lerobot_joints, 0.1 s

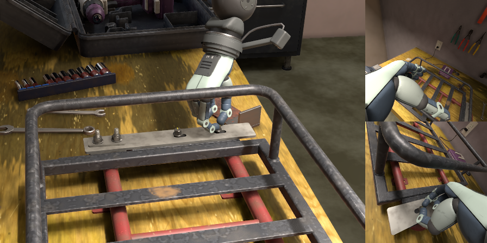R joints 139 10 7 110 -6 -1 -12, 525 -138 979, -12 17 -98, 97 24 -8, 0, tips 13 31 91, 16 46 93, 5 38 52, -9 36 47. L joints 158 49 66 103 57 -16 30, 516 160 1351, 33 -78 -53, -86 -48 17, 81, tips 13 10 103, 18 -89 104, 3 -89 105, -11 -90 102. Torso joints 756. Camera 1046 505 1470, -50 -71 -50, -83 56 2
{"right_j1.pos": 139.3, "right_j2.pos": 9.9, "right_j3.pos": 7.5, "right_j4.pos": 110.2, "right_j5.pos": -5.8, "right_j6.pos": -0.6, "right_j7.pos": -12.2, "right_grip.pos": 0, "right_thumb_x.pos": 13.4, "right_thumb_y.pos": 30.7, "right_thumb_z.pos": 90.7, "right_index_x.pos": 15.9, "right_index_y.pos": 46.3, "right_index_z.pos": 93.0, "right_middle_x.pos": 5.5, "right_middle_y.pos": 37.5, "right_middle_z.pos": 52.4, "right_ring_x.pos": -8.5, "right_ring_y.pos": 36.3, "right_ring_z.pos": 46.9, "left_j1.pos": 157.7, "left_j2.pos": 48.8, "left_j3.pos": 65.6, "left_j4.pos": 102.6, "left_j5.pos": 56.7, "left_j6.pos": -15.6, "left_j7.pos": 30.4, "left_grip.pos": 100, "left_thumb_x.pos": 12.6, "left_thumb_y.pos": 10.3, "left_thumb_z.pos": 103.3, "left_index_x.pos": 17.8, "left_index_y.pos": -89.0, "left_index_z.pos": 104.3, "left_middle_x.pos": 3.3, "left_middle_y.pos": -89.5, "left_middle_z.pos": 105.3, "left_ring_x.pos": -10.6, "left_ring_y.pos": -90.1, "left_ring_z.pos": 102.1, "t1.pos": 756.5}

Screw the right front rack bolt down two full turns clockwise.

{"right_j1.pos": 139.9, "right_j2.pos": 8.0, "right_j3.pos": 9.0, "right_j4.pos": 112.3, "right_j5.pos": -0.6, "right_j6.pos": 3.1, "right_j7.pos": -2.0, "right_grip.pos": 1, "right_thumb_x.pos": 21.3, "right_thumb_y.pos": 54.7, "right_thumb_z.pos": 72.1, "right_index_x.pos": 21.8, "right_index_y.pos": 22.5, "right_index_z.pos": 70.2, "right_middle_x.pos": 5.5, "right_middle_y.pos": 37.5, "right_middle_z.pos": 52.3, "right_ring_x.pos": -8.5, "right_ring_y.pos": 36.4, "right_ring_z.pos": 46.8, "left_j1.pos": 157.7, "left_j2.pos": 48.7, "left_j3.pos": 65.7, "left_j4.pos": 102.5, "left_j5.pos": 56.7, "left_j6.pos": -15.6, "left_j7.pos": 30.5, "left_grip.pos": 100, "left_thumb_x.pos": 12.6, "left_thumb_y.pos": 10.3, "left_thumb_z.pos": 103.3, "left_index_x.pos": 17.8, "left_index_y.pos": -89.0, "left_index_z.pos": 104.3, "left_middle_x.pos": 3.3, "left_middle_y.pos": -89.5, "left_middle_z.pos": 105.3, "left_ring_x.pos": -10.6, "left_ring_y.pos": -90.1, "left_ring_z.pos": 102.1, "t1.pos": 756.3}
